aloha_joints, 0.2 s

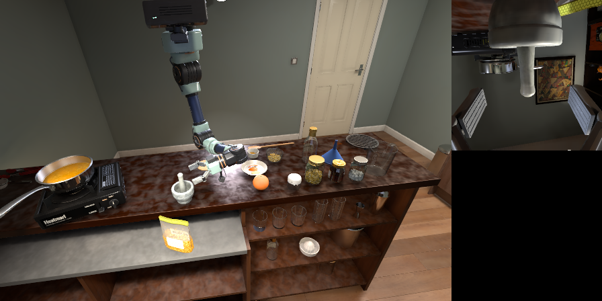R joints -30 9 96 -80 -113 -100, 380 -21 1178, 17 -95 -25, 98 17 0, 96. Torso joints 577. Base. Camera 1199 73 1786, -85 7 -52, 11 99 -5
[-0.532, 0.160, 1.670, -1.398, -1.973, -1.744, 1.00, 0.577, 0.000, 0.000, 0.000]

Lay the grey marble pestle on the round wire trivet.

[-0.493, 0.144, 1.670, -1.385, -1.933, -1.735, 0.59, 0.577, 0.000, 0.000, 0.000]
